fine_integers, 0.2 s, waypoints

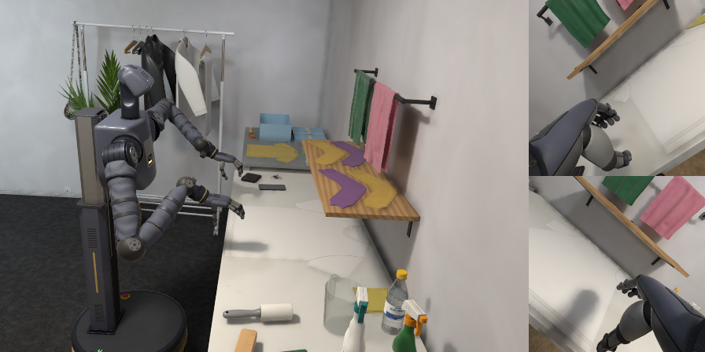R 461 -173 253, 34 4 -94, 93 16 35, 96, tips 15 -8 124, 21 103 125, 4 104 125, -12 102 122, -28 101 104. L 447 323 250, 34 1 -94, -94 4 -33, 56, tips 15 -12 125, 21 -83 126, 4 -83 126, -12 -83 121, -27 -85 109. Base. Camera 554 -1776 1042, 2 94 -35, 100 0 6
46087,-17293,25304,18610,21933,3741,9600,1504,-825,12424,2105,10302,12512,398,10429,12530,-1246,10235,12167,-2809,10140,10374,44713,32318,25043,-19948,20657,-3368,5597,1516,-1194,12461,2066,-8293,12570,423,-8290,12557,-1227,-8337,12150,-2701,-8456,10942,0,0,0

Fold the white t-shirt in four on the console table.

46284,-17700,23749,17917,23134,3149,8591,1505,-384,12445,2105,9751,12577,397,9915,12578,-1247,9758,12166,-2809,9755,10617,45139,31300,23422,-19024,22181,-2914,4592,1517,-1707,12410,2068,-8023,12520,422,-8068,12505,-1227,-8109,12150,-2754,-8362,10939,14,0,2
